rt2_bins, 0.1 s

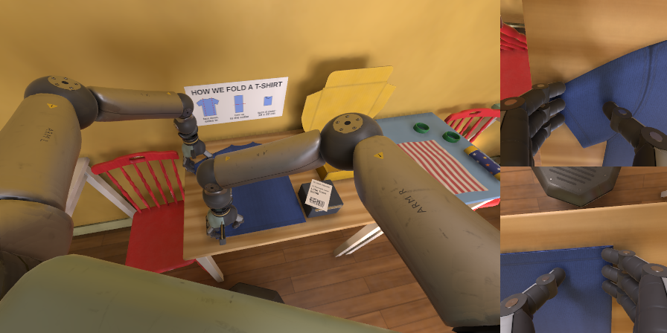R 356 151 20, -1 1 -100, -38 93 1, 45, tips 0 -32 145, 23 30 146, 0 30 146, -23 30 146. L 604 342 22, 0 -1 -100, 37 -93 1, 46, tips 0 33 145, 23 -31 147, 0 -31 147, -23 -31 147. Base. Head 11 52. Camera 130 18 685, 60 12 -79, 20 -98 0

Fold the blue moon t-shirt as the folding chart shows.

0 127 128 127 128 128 128 164 128 128 128 128 128 128 128 128 128 128 128 128 128 128 127 128 128 128 162 128 128 128 128 128 128 128 128 128 128 128 128 128 128 128 128 128
